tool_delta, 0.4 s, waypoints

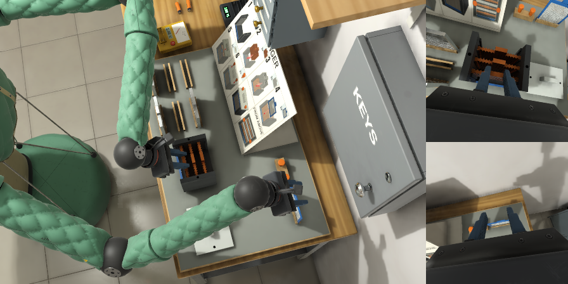R 199 1291 308, 68 72 17, 24 0 -97, 43. L -135 1372 434, 62 77 15, 23 0 -97, 27. Camera 1499, -3 94 34, 100 3 0

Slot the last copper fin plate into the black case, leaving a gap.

R500500500 L501500499500500500515
